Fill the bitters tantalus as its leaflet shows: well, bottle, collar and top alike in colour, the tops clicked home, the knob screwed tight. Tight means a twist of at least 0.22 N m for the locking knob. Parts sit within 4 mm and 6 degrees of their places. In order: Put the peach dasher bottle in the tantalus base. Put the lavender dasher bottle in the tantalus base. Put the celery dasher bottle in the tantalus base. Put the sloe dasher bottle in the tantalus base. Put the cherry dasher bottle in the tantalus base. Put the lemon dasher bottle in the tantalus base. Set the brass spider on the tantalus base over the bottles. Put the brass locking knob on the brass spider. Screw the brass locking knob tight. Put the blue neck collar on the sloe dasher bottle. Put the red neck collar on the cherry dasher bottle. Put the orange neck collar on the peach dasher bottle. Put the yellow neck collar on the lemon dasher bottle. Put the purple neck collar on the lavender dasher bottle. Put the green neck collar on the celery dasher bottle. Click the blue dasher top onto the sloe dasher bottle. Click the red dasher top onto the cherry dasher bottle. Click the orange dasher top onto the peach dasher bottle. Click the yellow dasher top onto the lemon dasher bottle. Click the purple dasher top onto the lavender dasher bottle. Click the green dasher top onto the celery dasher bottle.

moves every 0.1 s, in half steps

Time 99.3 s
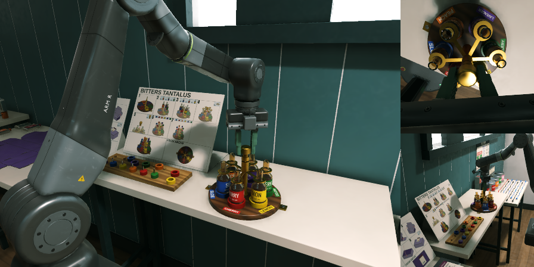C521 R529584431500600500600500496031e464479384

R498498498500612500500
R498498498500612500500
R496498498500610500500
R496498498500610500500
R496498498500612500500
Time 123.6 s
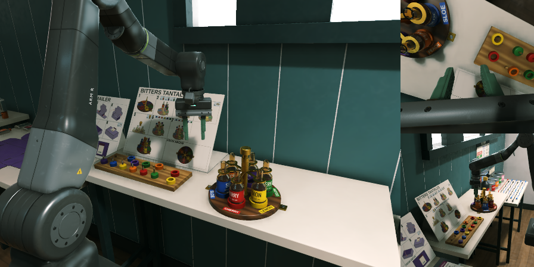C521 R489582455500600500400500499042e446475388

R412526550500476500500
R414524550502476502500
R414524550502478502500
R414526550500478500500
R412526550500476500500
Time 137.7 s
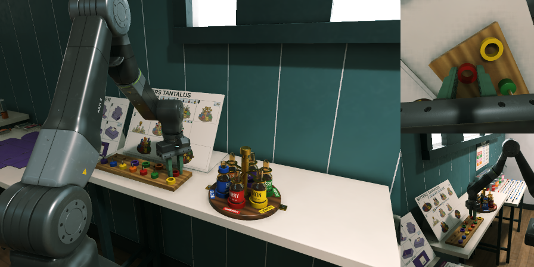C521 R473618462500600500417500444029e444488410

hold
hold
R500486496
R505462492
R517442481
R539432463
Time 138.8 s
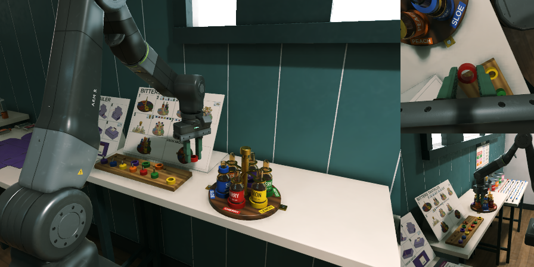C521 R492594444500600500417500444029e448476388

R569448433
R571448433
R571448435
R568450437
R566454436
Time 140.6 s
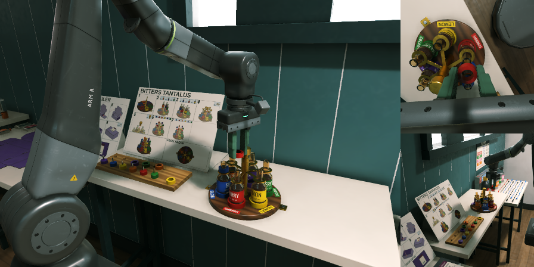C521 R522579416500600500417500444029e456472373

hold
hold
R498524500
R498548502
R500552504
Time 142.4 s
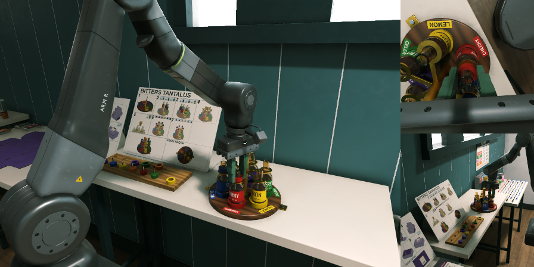C521 R522598417500600500417500444029e463477381

hold
hold
hold
R494488500
R488468503
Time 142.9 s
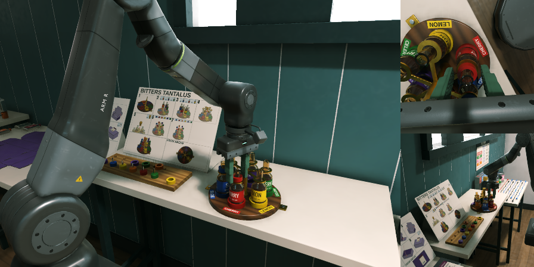C521 R521597417500600500417500444043e463477380

R471450514
R448440529
R431442541
R424456555
R423476565
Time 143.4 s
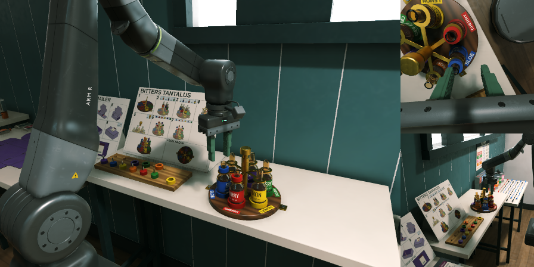C521 R507583426500600500417500444043e451472376

R425496571
R427510571
R429522571
R429528571
R429530569
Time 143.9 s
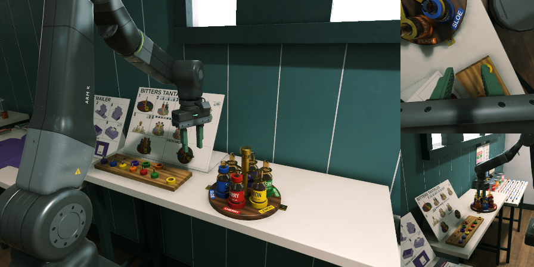C521 R488587446500600499417500444043e445474385

R429532567
R429532567
R429534567
R427536565
R432538561
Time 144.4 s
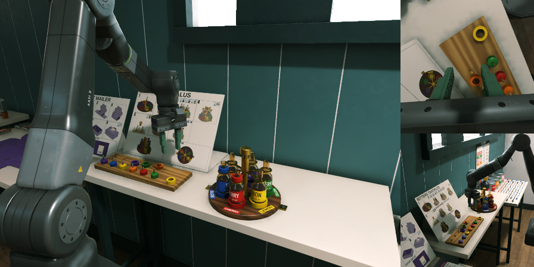C521 R468596465500600499417500444043e439480399

R436542556
R449544545
R466542530
R483532513
R494520504
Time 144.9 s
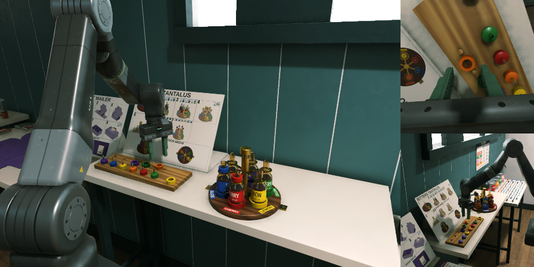C521 R457607476500600499417500444043e434487411

R498510500
R500502498
hold
hold
hold
hold
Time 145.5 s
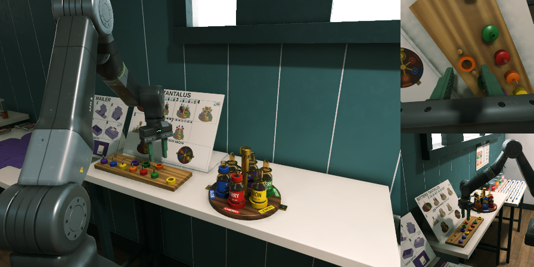C521 R456609476500600500417500444043e434488411

hold
R502498496
hold
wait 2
R502522498
R502544498
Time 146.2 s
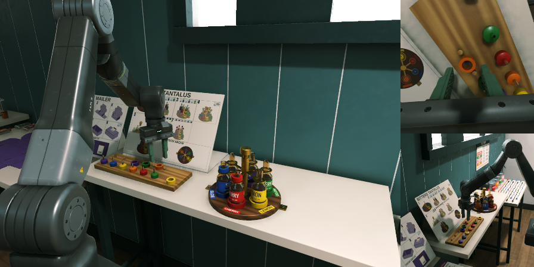C521 R457610476500600500417500444043e435488412

R500544498
R498530498
hold
R500502498
hold
hold
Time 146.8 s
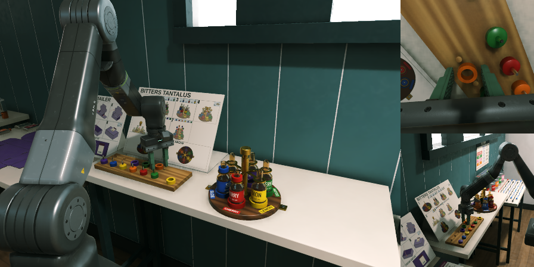C521 R457618476500600500417500444043e435492416

R500500498500500500460
R500500496500500500460
R500498498500500500460
hold
hold
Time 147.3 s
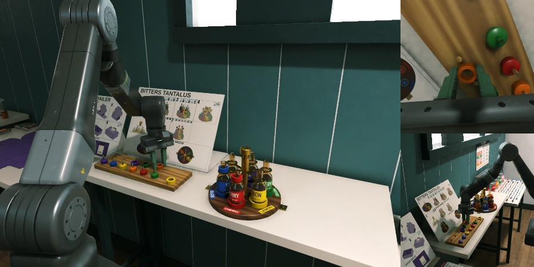C521 R457618476500600500417500444028e435492416

R500498496502500500490
R502488496502500500490
R504466496500500500490
R521446489
R544434477
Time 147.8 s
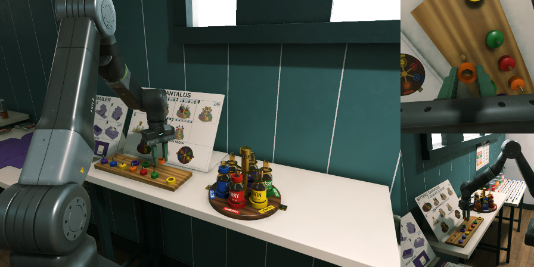C521 R460610475500600500417500444028e436488412

R562436466
R575442461
R579446459
R581448459
R581450459
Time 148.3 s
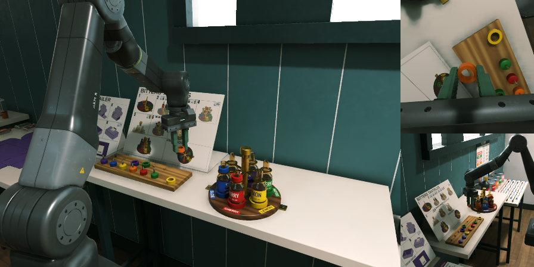C521 R480595464499600500417500444028e444481400

R581452457
R581452457
R581454459
R581454459
R581454457
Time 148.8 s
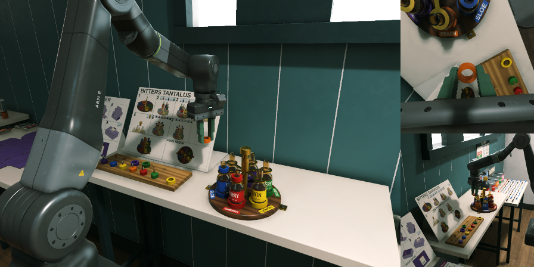C521 R503582453499600500417500443028e451478391

R579458457
R577466461
R566480466
R550500473
R529510482
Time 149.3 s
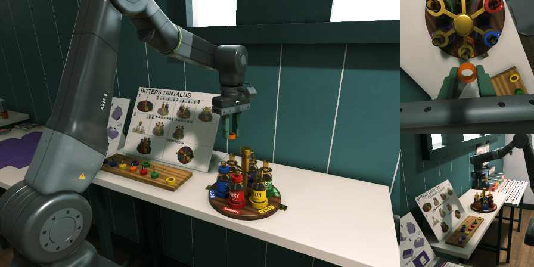C521 R520577445499600500417500444028e459478388

R511512493
R500506498
R498502498
hold
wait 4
R496498500
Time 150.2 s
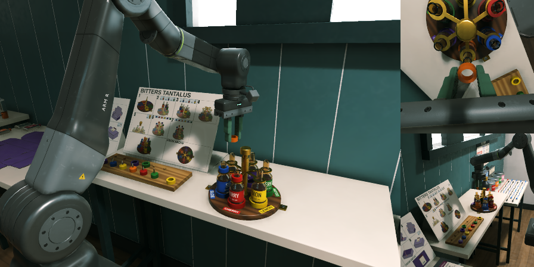C521 R521579444500600500417500444028e460479388

hold
R496500500
hold
hold
R498522498
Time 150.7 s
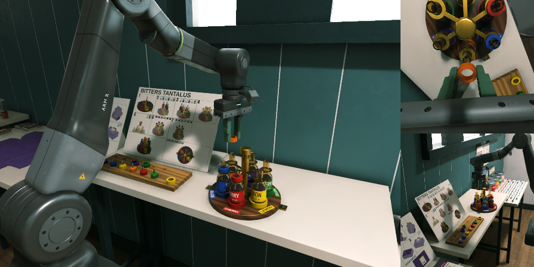C521 R521579444500600500417500444028e460479388

R500546500
R500552500
R498544498
R498534498
R498528498
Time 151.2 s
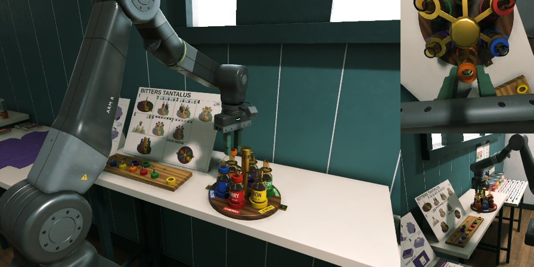C521 R521591444500600500417500444028e463482393

R498526498
R498524498
R498520500
R498516500
R498510500
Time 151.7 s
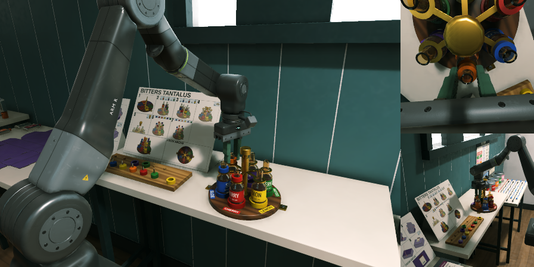C521 R521597445500600500417500444028e465484395

R500502498
hold
hold
R498498500500500500515
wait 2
R498498498
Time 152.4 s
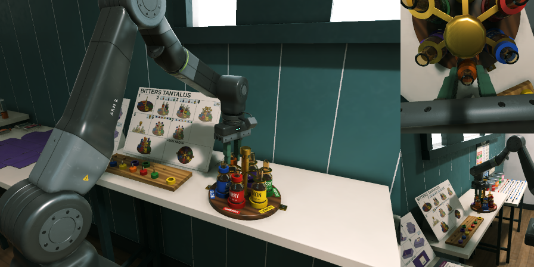C521 R521598445500600500417500444035e465484395

hold
hold
R498496500
R489482507
R475468518
R444474528
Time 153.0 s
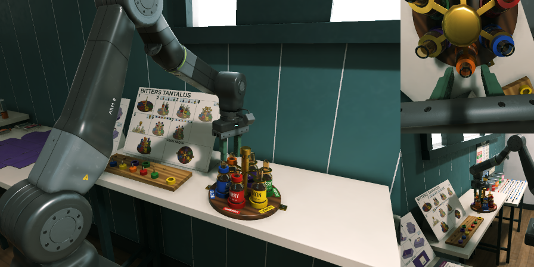C521 R519594447500600500417500444043e463483394

R414490532
R396506521
R391518507
R394524497
R394528493
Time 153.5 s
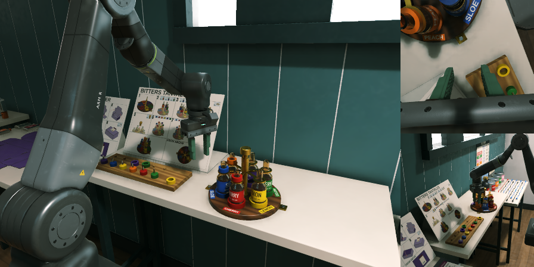C521 R492596451500600500417500444043e450479394

R398532491
R408536490
R432540491
R454538493
R476528494
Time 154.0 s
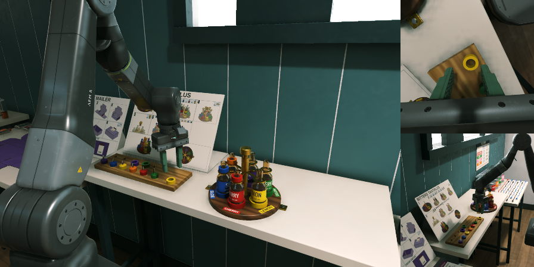C521 R471606449500600500417500444043e441478396

R492516497
hold
R500500498
hold
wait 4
R502498498
